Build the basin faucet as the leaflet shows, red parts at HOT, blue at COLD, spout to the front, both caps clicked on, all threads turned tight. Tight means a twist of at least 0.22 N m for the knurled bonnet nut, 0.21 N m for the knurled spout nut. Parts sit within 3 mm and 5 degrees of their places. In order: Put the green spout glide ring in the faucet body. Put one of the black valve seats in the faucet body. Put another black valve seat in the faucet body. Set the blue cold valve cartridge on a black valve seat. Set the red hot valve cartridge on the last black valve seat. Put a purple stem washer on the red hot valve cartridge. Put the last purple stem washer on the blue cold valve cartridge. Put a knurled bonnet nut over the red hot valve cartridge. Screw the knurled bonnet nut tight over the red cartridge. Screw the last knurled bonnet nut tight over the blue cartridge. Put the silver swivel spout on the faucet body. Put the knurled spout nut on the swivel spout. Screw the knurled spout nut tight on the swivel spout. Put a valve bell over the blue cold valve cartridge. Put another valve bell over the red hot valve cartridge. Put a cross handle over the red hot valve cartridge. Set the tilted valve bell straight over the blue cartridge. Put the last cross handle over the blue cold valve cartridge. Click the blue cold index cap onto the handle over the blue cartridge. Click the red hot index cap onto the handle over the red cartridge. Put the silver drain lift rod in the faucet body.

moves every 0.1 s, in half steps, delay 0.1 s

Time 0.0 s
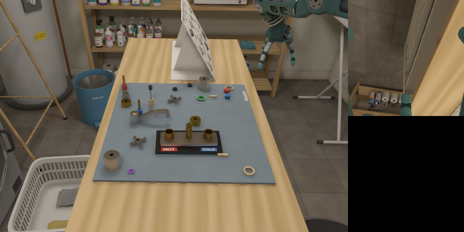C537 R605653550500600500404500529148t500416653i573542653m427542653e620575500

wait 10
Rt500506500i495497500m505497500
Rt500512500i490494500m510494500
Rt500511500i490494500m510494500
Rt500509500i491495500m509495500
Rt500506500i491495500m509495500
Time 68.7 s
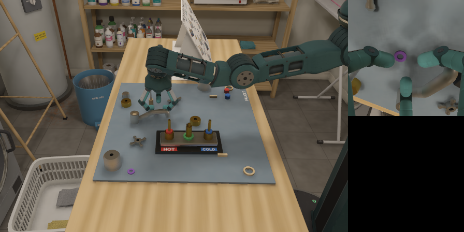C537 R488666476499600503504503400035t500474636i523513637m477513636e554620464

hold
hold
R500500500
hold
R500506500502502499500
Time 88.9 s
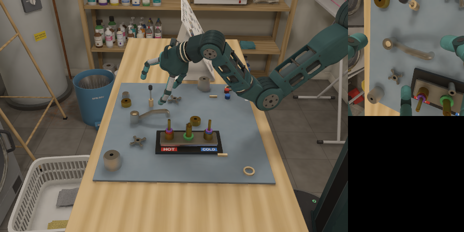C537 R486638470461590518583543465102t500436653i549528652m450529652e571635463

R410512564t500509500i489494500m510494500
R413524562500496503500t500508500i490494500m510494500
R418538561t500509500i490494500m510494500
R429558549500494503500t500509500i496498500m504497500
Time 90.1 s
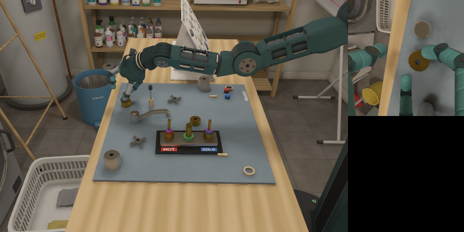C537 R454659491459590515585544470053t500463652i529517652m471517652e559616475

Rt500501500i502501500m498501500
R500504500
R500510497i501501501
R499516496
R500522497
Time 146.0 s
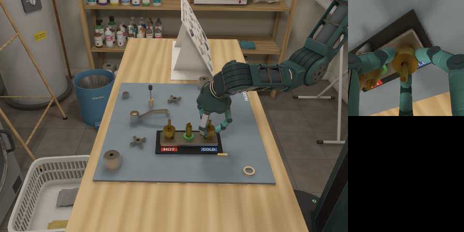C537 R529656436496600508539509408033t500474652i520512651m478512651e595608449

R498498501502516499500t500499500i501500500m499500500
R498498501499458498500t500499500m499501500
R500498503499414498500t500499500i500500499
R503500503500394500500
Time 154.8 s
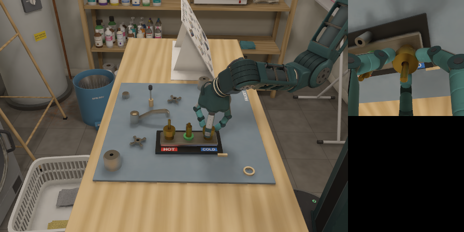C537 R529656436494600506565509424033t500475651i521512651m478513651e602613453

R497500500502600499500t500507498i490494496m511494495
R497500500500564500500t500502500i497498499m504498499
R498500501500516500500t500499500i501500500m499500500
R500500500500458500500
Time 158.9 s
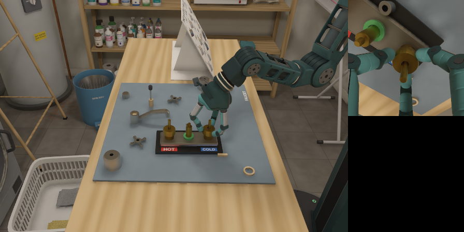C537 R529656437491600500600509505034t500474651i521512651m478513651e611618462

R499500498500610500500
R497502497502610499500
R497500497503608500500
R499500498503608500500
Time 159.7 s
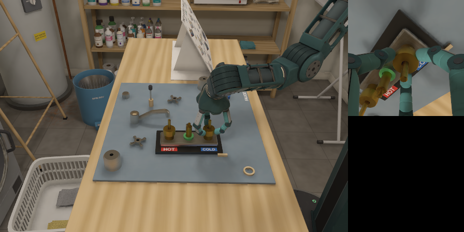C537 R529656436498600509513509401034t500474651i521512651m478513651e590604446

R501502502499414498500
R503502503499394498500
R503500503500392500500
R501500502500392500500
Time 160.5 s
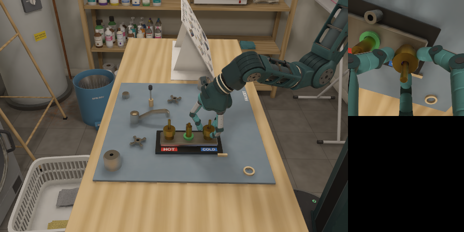C537 R529656437492600502599508491037t500472652i523513651m477513651e609617461

R500500500498486501500t500508497i489494496m511494496
R502502499500542500500t500512496i484491493m516491493
R502500499502586499500
R500500497500604500500
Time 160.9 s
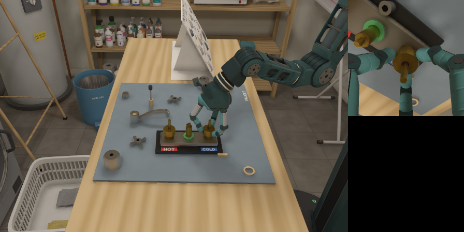C537 R529656437491600500600509504034t500475651i521512651m478513651e611618462

R499500498501608502500
R499500498501610502500
R499500498500610500500
R497500497500608500500
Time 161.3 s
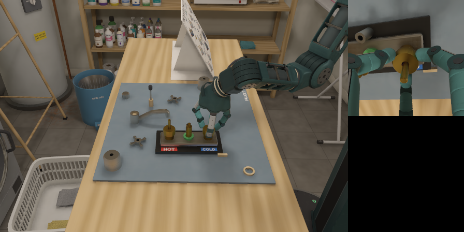C537 R529656437493600506572509431033t500475651i521512651m478513651e602613453

R497500500502600499500
R497498500502562499500
R498498501500522500500
hold
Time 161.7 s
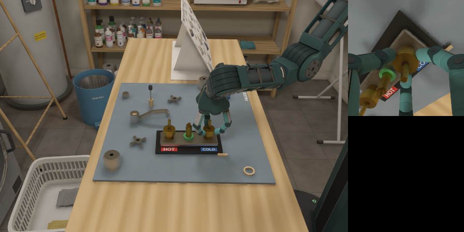C537 R529657436499600510513510401033t500475651i521512651m478513651e590603446

hold
R500500500t500505498i493496497m507496497
R500500500500492500500t500499500i499500500m501500500
R500500500499454498500i501500500m499500500
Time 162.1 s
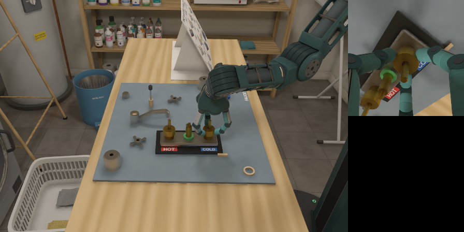C537 R529656436499600509512509401033t500475651i521512651m478513651e590603446

R500500500499414498500t500499500
R501500502500396500500
R503500503500392500500
R503500503500392500500
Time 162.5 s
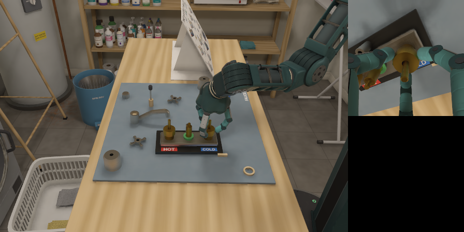C537 R529656436495600507561508421037t500473652i523513652m477513652e599611451

R501502502500392500500
R500502503498392501500
R500500503498400501500t500498501i501501501m501500501
R498498501498438501500t500499501m499500501
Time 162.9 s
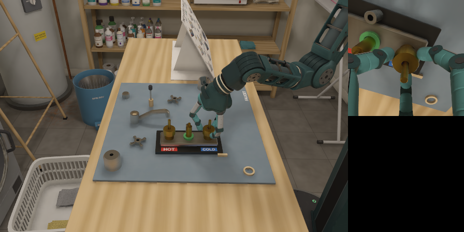C537 R529657437492600501599508491037t500473652i523513652m477514652e610617461

R500500500500486500500t500504499i494497498m505497498
R502502499500542500500t500510497i487493495m512493495
R500502497500586500500t500513495i483490492m517490492
R500500497500604500500t500508497i490494496m510494496
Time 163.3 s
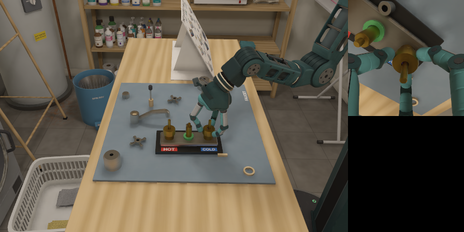C537 R529656437492600500600508504035t500474652i521512652m478513652e611618462

R499500498500608500500t500509496i489494495m511494495
R499500498502610499500t500510496i487493494m512493494
R499500498503610500500t500511496i486492494m514492494
R497500500501608502500
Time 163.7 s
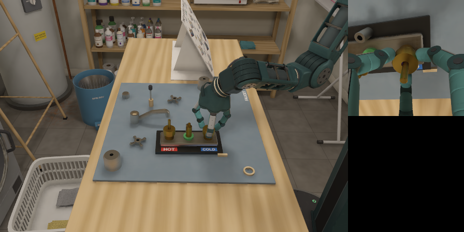C537 R529657437494600506572508431033t500474651i521512651m478513651e602613453

R497500500500600500500t500508497i489494495m511494495
R498498501500562500500t500503499i496498499m504498499
R498500501500516500500t500499500i501500500m499500500
R500500500499458498500t500498500m499501500
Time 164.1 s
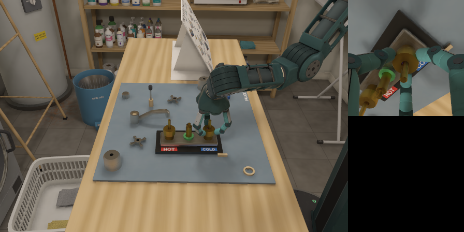C537 R529657436499600509513509401034t500474651i521512652m478513652e590604446

R501500502499412498500
R503500503500394500500
R501500502500392500500
R501500502500392500500
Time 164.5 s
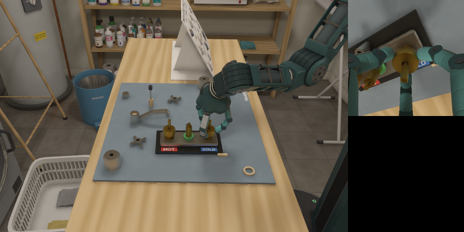C537 R529657436495600507561508421038t500472652i523513652m477513652e599611451

R500500503500392500500t500501500
R500500503498392501500
R500500503498400501500t500501501i501501501m501500501
R498500501500438503500t500498501m503498501
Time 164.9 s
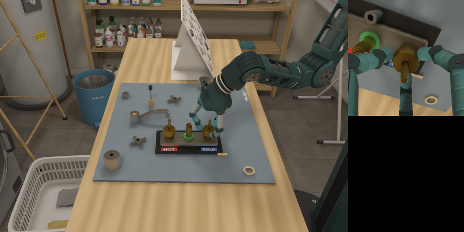C537 R529657437492600501599508491037t500472652i523513652m477513652e610617461

R500500500498486501500
R502502499500542500500t500504499i494497498m505497498
R502502499502586499500t500510497i488493495m510494495
R499500498500606500500t500514495i483490492m515491492
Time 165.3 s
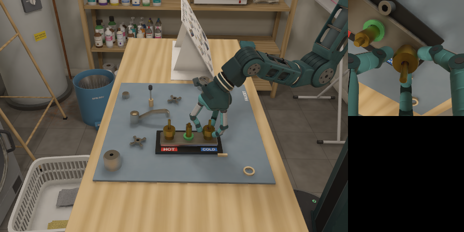C537 R530657437491600500600509505037t500472652i523513652m478513653e611618462

R496500498500608500500i486492493
R496498498501608502500
R497498500501608502500
R497498500500608500500
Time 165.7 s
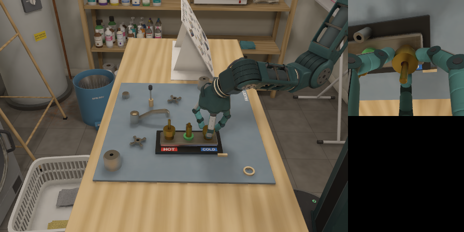C537 R529657436494600506572509432033t500474652i521512652m479512652e602613453

R497498500500602500500
R497498503502564499500
R500496503502522499500
R500496503
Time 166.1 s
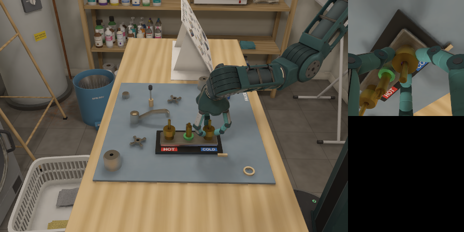C537 R529657436499600509513509401033t500474652i521512651m479512652e590603446

hold
Rt500509496i489494495m510494495
Rt500503499i496498499m504498499
R500498503498492501500t500499500i501500500m499500500
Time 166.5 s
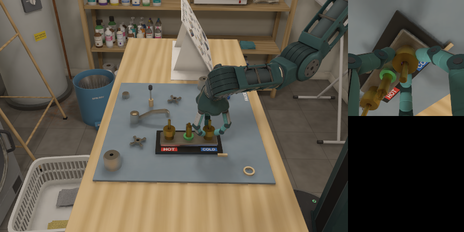C537 R529657436499600510511510401034t500474652i521512652m478512652e589603446

R501498502497454500500t500499500
R501500502499412498500t500498500i501501500m499501500
R501500502500392500500
R503500503500390500500
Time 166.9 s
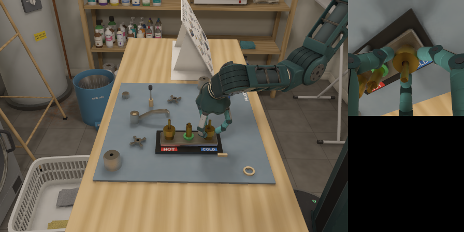C537 R529657436496600508552508415038t500472652i523513652m477513652e595608449

R503500503500392500500i499500499
R501502502500392500500t500501500
R500502503498392501500
R500500503498400501500t500502500i499499501m502499500
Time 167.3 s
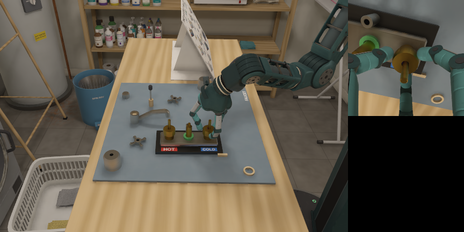C537 R529657436492600503598508481038t500472652i523513652m477514652e608616458

R498498501498438501500t500504500i502501501m503498500
R498500501498486501500t500504500m499500500
R500502500500542500500t500503499i496498498m505497498
R502502499502586499500t500505497i490494496m510494495
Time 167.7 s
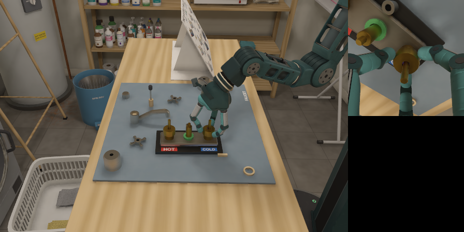C537 R529657437491600499599509512038t500474653i524514652m476514653e611618463

R500500497500606500500t500504498i492496497m508495497
R499500498500608500500t500506498i493496498m508495497
R499498498500608500500t500507498i492495497m510495497
R499498498501608502500t500509497i490494496m511493495
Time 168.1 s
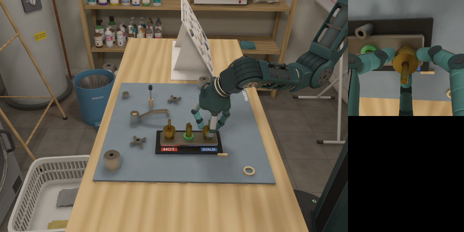C537 R529657437494600506572508431034t500474652i522513652m478513652e602613453

R499498498501608502500t500510496i488493495m513492494
R499498498500602500500t500508497i491494496m510494495
R498498501500564500500t500502499i497498499m503498499
R498498501500514500500t500499500i501500500m499500500
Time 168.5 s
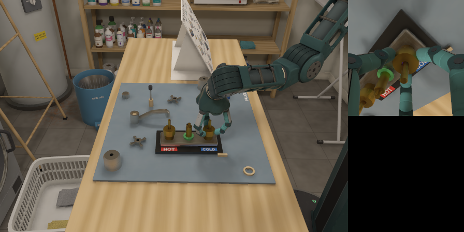C537 R529657436499600509515509402034t500474652i522513652m478513652e591605447

R500498500500458500500t500498500i501501500m499501500
R502498499500412500500t500498500i501501500m498501500
R504500502500394500500
R503500503500392500500
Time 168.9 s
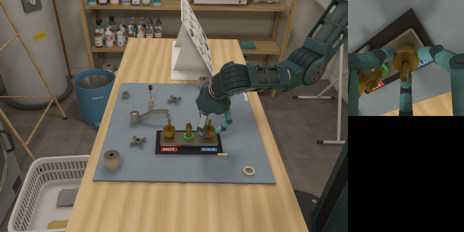C537 R529657436496600507553509416039t500472652i524514652m477514652e596608449

R500500503500392500500
R500502503500392500500
R503502503500392500500
R500500503500400500500t500502500i499499500m502499500
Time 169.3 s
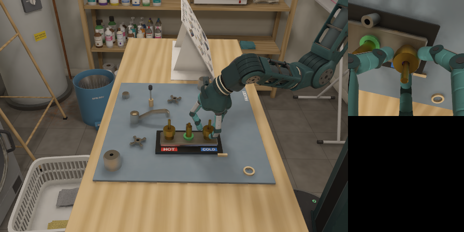C537 R529657436492600502598508481039t500472652i524514652m476514652e608616458

R498498501498438501500t500504500i497498500m504498500
R498500501498486501500
R502502499500542500500t500499500i499500500m501500500
R502502499502586499500t500504498i494497497m507496497
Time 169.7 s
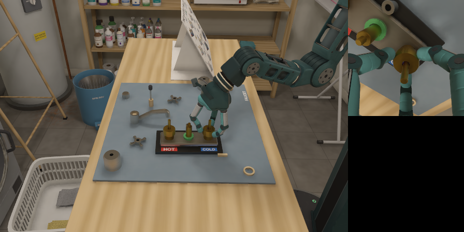C537 R529657437491600499599509512036t500474652i523513652m477513653e611618463

R500500497500606500500t500508497i490494496m511494495
R499500498501608502500t500511496i489493495m512493494
R497498497501608502500t500511496i488493495m513492494
R496498498500608500500t500512495i487492494m515491493
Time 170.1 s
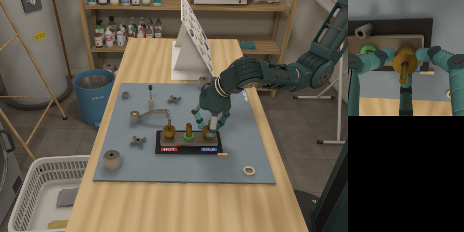C537 R530657436493600505579509439034t500474652i521512651m478513652e605615456

R497498500500608500500
R497498500501602502500
R498496501502564499500m514491493
R498496501500522500500
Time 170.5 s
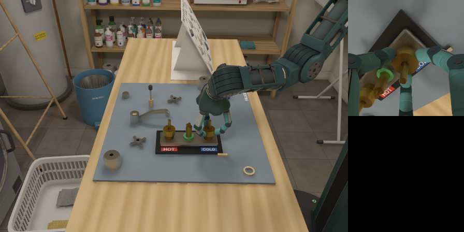C537 R529657436498600509516510402033t500474652i521512651m478512652e592605447

hold
hold
Rt500509497i490494496m511493495
R498498501499492498500t500503499i497498499m504498499
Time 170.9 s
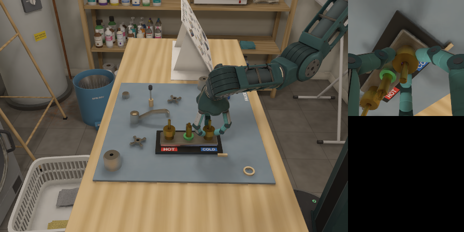C537 R529657436499600509512509401033t500474652i521512651m478513652e590603446

R500498500499456498500t500499500i501500500m499500500
R501498502500418500500t500499500m499501500
R501498502500400500500t500499500i501500500
R503500503500404500500t500501500i498499500m502499500
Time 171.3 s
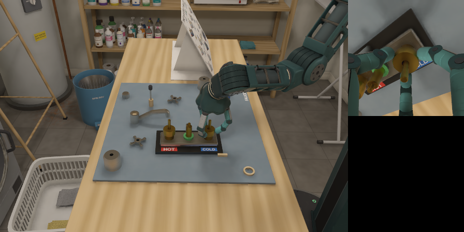C537 R529656436496600507559509420037t500472652i523513652m477513652e599610451

R501502502500440503500t500507498i492495497m509495497
R500502500498486501500t500511496i486492494m515492494
R500502500500540500500
R499502498500582500500t500507497i488493495m512493495
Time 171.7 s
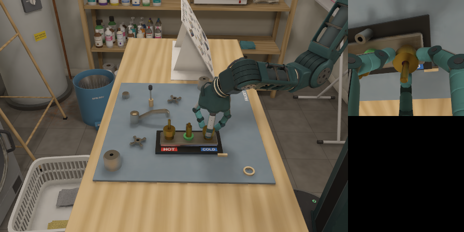C537 R529657437493600506574509434034t500475651i522513652m478513652e603613454

R499502498500600500500
R497500500500596500500t500508497
R498500501502562499500t500510497i486492494m513492494
Rt500511496i485491493m515492493
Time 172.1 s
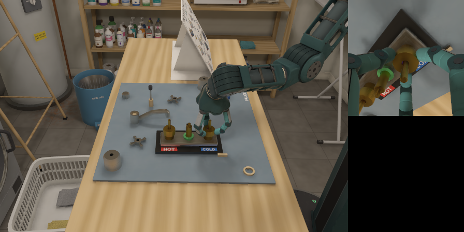C537 R529657436498600509516509402033t500474651i522512652m479512652e592605447

hold
hold
Rt500505498i492495497m508496497
R500500500500494500500t500499500i500500501m501500500
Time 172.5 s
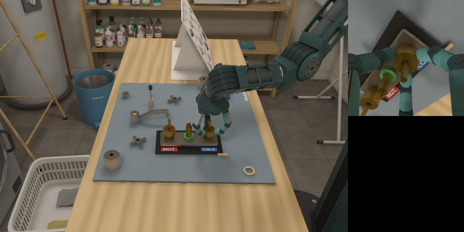C537 R529657436499600509512509401033t500475652i521512652m479512652e589603446

R501500502500460500500i501501500m499500500
R501500502500424500500t500499500i501501500m499501500
R501500502500408500500t500499500
R501500502500404500500
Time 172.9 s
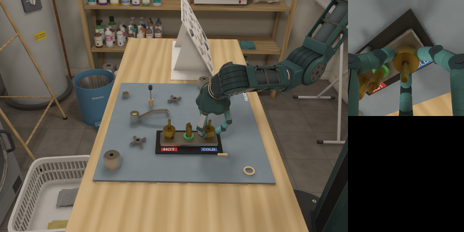C537 R529657436496600508549509413037t500473652i524514652m477513652e595608449

R503500503500404500500
R501500502500410500500t500501500i498499500m502499500
R500500500498444501500t500504500i497498500m499500500
hold
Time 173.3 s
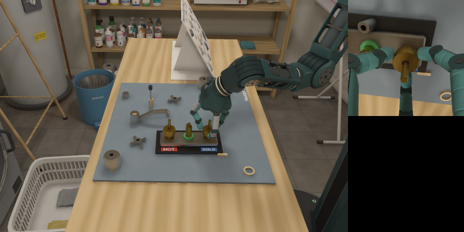C537 R529657436492600504592509463037t500473652i523513652m477513652e606615457

R500500500500498500500t500499501i499500500m501500500
R500500500500508500500t500510496i485492493m515491493
R500502500500542500500t500519491i474485485m526485486
R499500498500570500500t500518492i477487487m523487488
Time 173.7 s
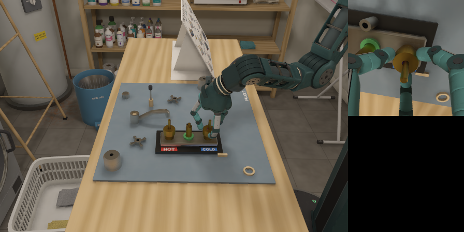C537 R529657437492600504591509460034t500474652i521512652m478513652e607616458

R499500498500552500500t500520490i475485485m526485485
R497498500500520500500t500523489i472484482m529483483
R500498500t500525487i468482478m532482479
Rt500527485i465480475m534480476
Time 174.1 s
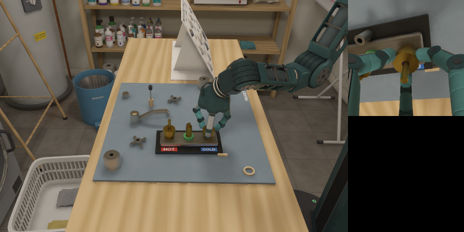C537 R529657436493600506575509435032t500476651i521512652m479512651e603613454

hold
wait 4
R500498500500542500500
R500498500500576500500
R500496500503558500500
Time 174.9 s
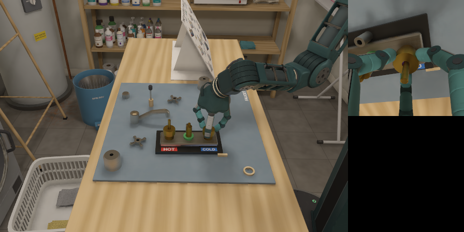C537 R529657437494600506567508427032t500476651i521512652m479512651e601612452

hold
hold
hold
hold
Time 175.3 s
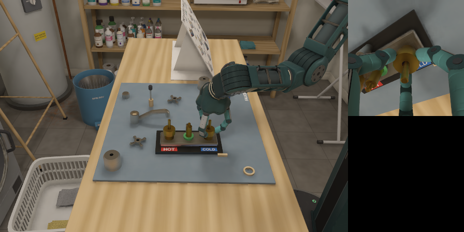C537 R529657437496600508548509413032t500476651i521512652m479512651e597609449

Rt500521490i473484483m527485484
Rt500507497i490494496m510494496
Rt500499500i500500501m500500501
Rt500499500i501500500m499501500
R500498500498504501500t500499500i501501500
